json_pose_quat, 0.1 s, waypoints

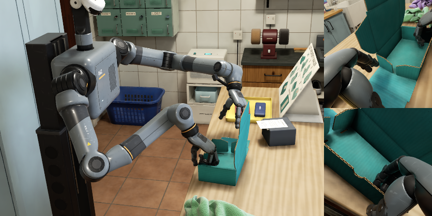R 526 -128 880, -14 0 -99, 99 -3 -14, 36, tips 16 21 123, 26 73 125, 6 73 124, -13 40 67. L 601 133 939, -29 -30 -91, -71 70 -1, 96, tips 17 13 122, 29 -107 123, 6 -107 124, -13 -40 67. Base. Camera 748 -1454 1688, -24 89 -39, 97 24 -5
{"right": {"position": [0.526, -0.128, 0.880], "rotation": [0.049, -0.717, -0.693, 0.053], "gripper": 0.036, "thumb": [0.016, 0.021, 0.123], "index": [0.026, 0.073, 0.125], "middle": [0.006, 0.073, 0.124], "ring": [-0.013, 0.040, 0.067]}, "left": {"position": [0.601, 0.133, 0.939], "rotation": [0.197, 0.375, -0.902, 0.086], "gripper": 0.096, "thumb": [0.017, 0.013, 0.122], "index": [0.029, -0.107, 0.123], "middle": [0.006, -0.107, 0.124], "ring": [-0.013, -0.040, 0.067]}, "base": [0.000, 0.000, 0.000]}

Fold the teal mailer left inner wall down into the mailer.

{"right": {"position": [0.526, -0.129, 0.877], "rotation": [0.048, -0.714, -0.696, 0.051], "gripper": 0.030, "thumb": [0.016, 0.026, 0.123], "index": [0.025, 0.067, 0.125], "middle": [0.006, 0.068, 0.124]}, "left": {"position": [0.602, 0.134, 0.939], "rotation": [0.198, 0.376, -0.901, 0.088], "thumb": [0.017, 0.014, 0.122], "middle": [0.006, -0.107, 0.125]}}
